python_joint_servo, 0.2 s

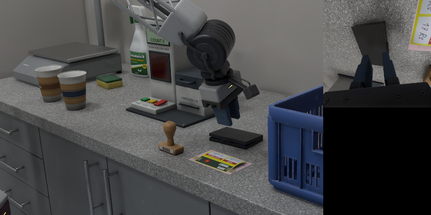R joints 5 8 25 96 19 44 21, 837 -33 71, 18 21 -96, -61 -74 -28, 22. Camera 792 -1208 463, -9 95 -29, 99 7 -7
arm.servo_j([0.092, 0.139, 0.433, 1.677, 0.337, 0.760, 0.366])
arm.gripper.move(0.022)

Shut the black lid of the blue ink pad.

arm.servo_j([0.071, 0.165, 0.422, 1.663, 0.245, 0.783, 0.448])
